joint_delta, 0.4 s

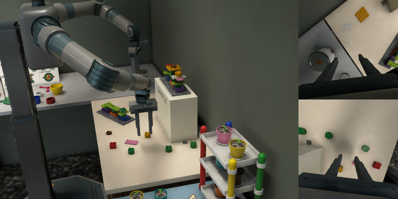R joints 65 66 -98 115 66 -67 -32, 456 -388 83, 0 0 -100, -100 6 0, 48. L joints 90 43 -112 105 -96 69 -146, 579 247 178, 0 0 -100, -48 -88 0, 80. Torso joints 863. Base. Camera 109 -1808 911, 24 88 -41, 96 -28 -5

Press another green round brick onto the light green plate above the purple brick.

R501490529311591534390500 L500500500498500500499500 B500500500
